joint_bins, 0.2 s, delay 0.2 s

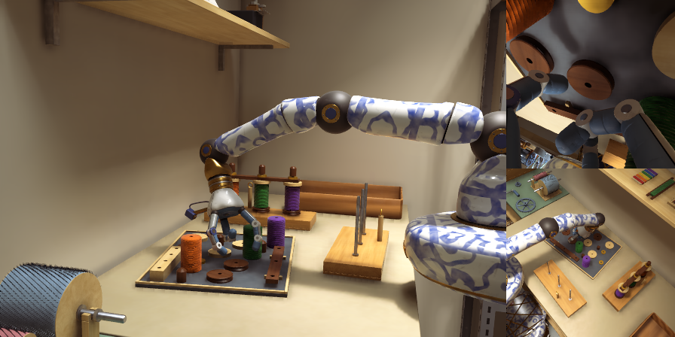R joints 6 77 -2 40 21 88 104, 610 13 824, -34 37 -86, -48 -86 -18, 54, tips 0 -33 142, -18 -10 101, -45 26 147. Torso joints 552. Base. Camera 258 1121 1189, 27 -95 -14, -96 -27 2

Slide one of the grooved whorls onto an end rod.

128 128 128 128 128 128 128 106 128 127 128 128 128 128 128 128 128 128 128 128 128
